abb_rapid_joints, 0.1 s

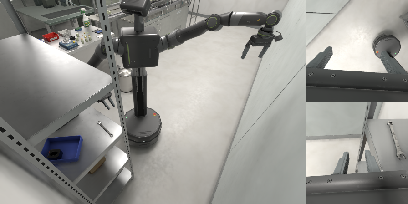R joints -22 39 132 55 -45 -30, 395 -259 989, 71 48 -52, 63 -76 15, 36. L joints -51 146 25 -17 103 139, 470 642 1377, 0 0 -100, 0 -100 0, 110. Torso joints 807. Camera 1185 -112 1810, -69 15 -71, 18 98 3
T_ROB_R: MoveAbsJ [-21.9,38.8,132.2,54.5,-45.5,-29.6], vmax, fine, tool0;
T_ROB_R: g_MoveTo 35.7;
T_ROB_L: MoveAbsJ [-51.1,146.3,24.9,-17.2,102.7,139.0], vmax, fine, tool0;
T_ROB_L: g_MoveTo 110.0;
Set_torso [806.8];

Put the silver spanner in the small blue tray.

T_ROB_R: MoveAbsJ [-11.2,38.6,129.2,51.4,-58.0,-19.7], vmax, fine, tool0;
T_ROB_L: MoveAbsJ [-50.6,146.2,25.4,-17.4,102.5,139.1], vmax, fine, tool0;
